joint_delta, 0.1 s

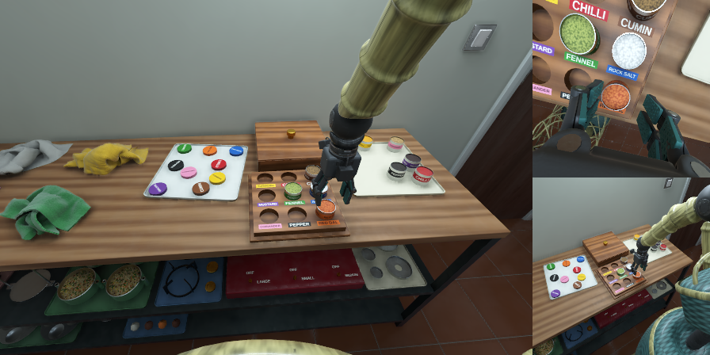R joints 156 -5 4 124 6 -32 -5, 598 -169 915, 0 0 -100, 10 -100 0, 67. Torso joints 526. Base. Head 1 41. Camera 134 2 1383, 75 2 -66, 2 -100 0

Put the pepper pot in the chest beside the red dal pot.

R499519470468486466488500 B500500500
